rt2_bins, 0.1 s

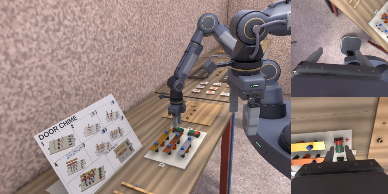R 462 -245 47, 0 0 -100, -50 -87 0, 36. L 350 303 359, 0 0 -100, 0 -100 0, 110. Base. Camera 561 829 651, 5 -92 -38, -100 -1 -9

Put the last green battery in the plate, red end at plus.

0 126 130 145 128 128 128 172 128 128 128 128 128 128 0 128 128 128
